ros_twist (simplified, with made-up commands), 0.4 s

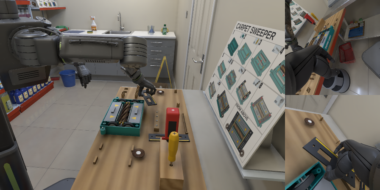R 567 -194 87, 1 0 -100, 90 -43 1, 26, tips 14 13 91, 13 67 92, 5 38 54, -8 36 47, -18 35 43. L 338 107 113, -1 0 -100, 0 100 0, 12, tips 13 -22 104, 13 -57 105, 5 -37 63, -8 -34 55, -18 -33 50. Base. Camera -52 -872 548, 59 68 -44, 76 -65 1

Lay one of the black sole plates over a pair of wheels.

right_twist: {linear: {x: -0.140, y: -0.047, z: 0.008}, angular: {x: -0.01, y: 0.00, z: 0.68}}
right_gripper: {position: 0.011}
right_thumb: {thumb_x: 0.000, thumb_y: 0.000, thumb_z: 0.000}
right_index: {index_x: 0.000, index_y: 0.000, index_z: 0.000}
right_middle: {middle_x: 0.000, middle_y: 0.000, middle_z: 0.000}
right_ring: {ring_x: 0.000, ring_y: 0.000, ring_z: 0.000}
right_little: {little_x: 0.000, little_y: 0.000, little_z: 0.000}
left_twist: {linear: {x: 0.000, y: -0.001, z: 0.000}, angular: {x: 0.00, y: 0.00, z: 0.00}}
left_gripper: {position: 0.011}
left_thumb: {thumb_x: 0.000, thumb_y: 0.000, thumb_z: 0.000}
left_index: {index_x: 0.000, index_y: 0.000, index_z: 0.000}
left_middle: {middle_x: 0.000, middle_y: 0.000, middle_z: 0.000}
left_ring: {ring_x: 0.000, ring_y: 0.000, ring_z: 0.000}
left_little: {little_x: 0.000, little_y: 0.000, little_z: 0.000}
cmd_vel: {linear: {x: 0.000, y: 0.000}, angular: {z: 0.000}}
